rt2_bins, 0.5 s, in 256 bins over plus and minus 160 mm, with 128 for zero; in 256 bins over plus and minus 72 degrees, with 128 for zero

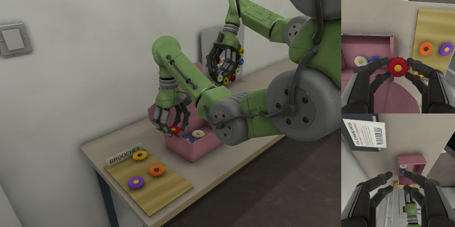R 601 -187 217, 0 48 -88, -100 1 0, 23, tips 18 -19 146, 18 20 146, -18 20 146, -18 -20 146. L 534 116 109, 1 1 -100, 0 100 1, 36, tips 18 26 147, 18 -26 147, -18 -24 147, -18 24 146. Base. Camera -17 548 516, 71 -55 -45, -64 -76 -8

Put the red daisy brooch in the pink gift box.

0 128 128 128 128 128 128 208 128 128 128 128 128 128 128 128 128 128 128 128 113 36 90 128 128 128 213 128 128 128 128 129 127 128 128 127 128 128 128 128 128 128
